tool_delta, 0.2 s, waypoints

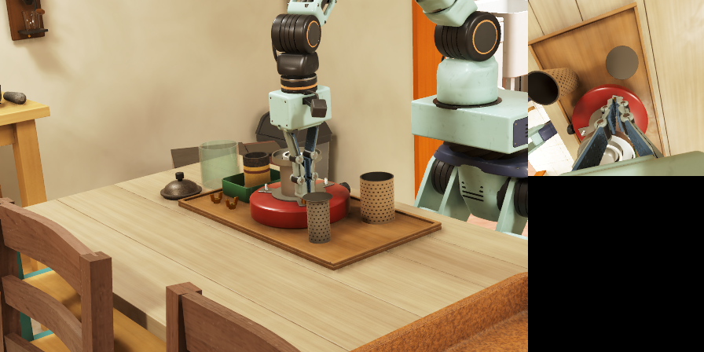R 43 465 1460, 0 100 5, -81 3 -59, 3. Base. Camera 547, -2 29 96, 100 7 0

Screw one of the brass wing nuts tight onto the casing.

R500500501500498555497 B500500500
